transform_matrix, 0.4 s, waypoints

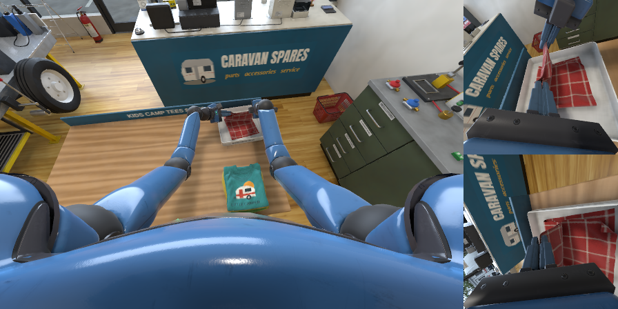R 774 -129 126, 65 12 -75, -74 -13 -66, 6. L 732 23 140, 49 -71 -52, -82 -16 -55, 2. Base. Head 0 62. Camera 95 0 829, 47 0 -88, 0 -100 0
right matrix: 0.178 -0.738 0.651 0.774 -0.984 -0.133 0.119 -0.129 -0.001 -0.661 -0.750 0.126; gripper: 0.006
left matrix: -0.308 -0.818 0.485 0.732 -0.690 -0.159 -0.706 0.023 0.655 -0.552 -0.516 0.140; gripper: 0.002
base: 0.000 0.000 0.000
head: 0.001 1.082

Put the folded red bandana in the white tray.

right matrix: 0.188 -0.770 0.610 0.749 -0.982 -0.145 0.120 -0.135 -0.004 -0.622 -0.783 0.089; gripper: 0.005
left matrix: -0.635 -0.659 0.403 0.704 -0.689 0.248 -0.681 0.012 0.349 -0.710 -0.612 0.112; gripper: 0.001
